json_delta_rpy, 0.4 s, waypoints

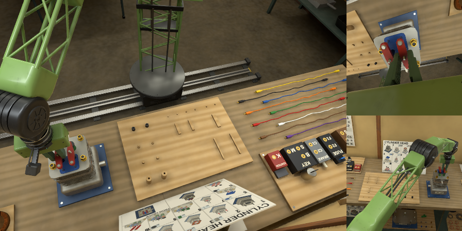R 1089 -312 220, 0 0 -100, 30 -95 0, 17. Base. Camera 1339 -40 864, -53 9 -85, 4 100 9

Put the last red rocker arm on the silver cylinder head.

{"arm": {"position": {"x": -0.1, "y": -0.1, "z": -1.6}, "rotation": {"roll": 0.4, "pitch": -0.3, "yaw": 0.0}, "grip": 0.31}, "base": {"forward": 0.1, "left": -0.1, "turn_left": 0.0}}
